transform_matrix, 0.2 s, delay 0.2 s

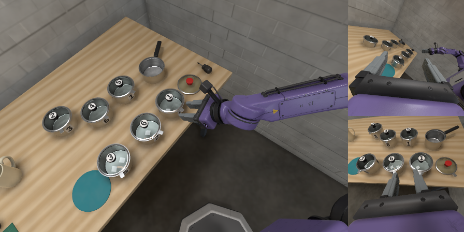R 520 -97 203, 66 41 -63, 55 -84 3, 40. L 341 489 315, 70 -71 -10, -64 -68 36, 94. Camera 252 55 755, 44 -17 -88, -47 -88 -7
right matrix: 0.515 0.547 0.660 0.520 0.364 -0.837 0.409 -0.097 0.776 0.030 -0.630 0.203; gripper: 0.040
left matrix: 0.324 -0.640 0.697 0.341 0.184 -0.679 -0.710 0.489 0.928 0.358 -0.102 0.315; gripper: 0.094

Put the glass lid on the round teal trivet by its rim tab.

right matrix: 0.566 0.603 0.562 0.531 0.432 -0.798 0.421 -0.015 0.702 0.005 -0.712 0.148; gripper: 0.037
left matrix: 0.324 -0.641 0.696 0.341 0.184 -0.679 -0.711 0.489 0.928 0.358 -0.102 0.315
